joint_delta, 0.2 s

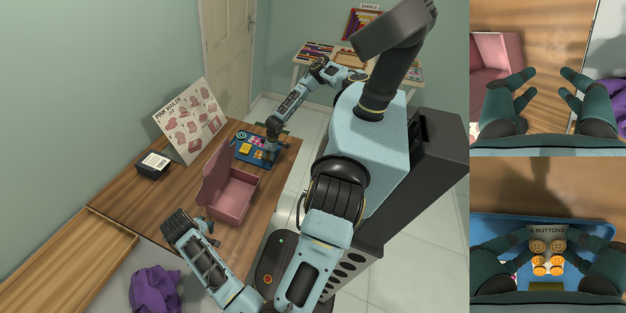R joints 75 62 -124 111 60 -50 -32, 337 -276 763, 0 0 -100, -9 100 0, 44, tips 19 -30 115, 19 30 115, -19 30 115, -19 -30 115. L joints -3 54 -3 114 73 -91 -67, 381 294 901, 0 -34 -94, 0 94 -34, 35, tips 19 26 131, 19 -25 131, -19 -26 131, -19 26 131. Torso joints 755. Base. Camera 142 546 1636, 30 -62 -72, -90 -44 0

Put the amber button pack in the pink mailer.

R497498500495500504499482t500511496i500484493m500484493r500516493 L501500499500500499501500t500500500i500500501m500500500r500501500 B500500500
